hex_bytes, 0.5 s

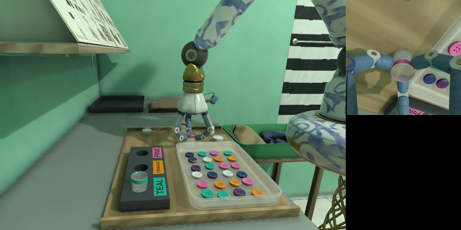R 60 257 611, 0 100 0, 10 0 -100, 27, tips 0 -23 132, 18 10 132, -19 10 132. Base. Camera 1092, 1 28 96, 100 -2 0

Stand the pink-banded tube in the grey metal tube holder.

5F09255BE800800800EA48008008007FD80780C800800800800800800
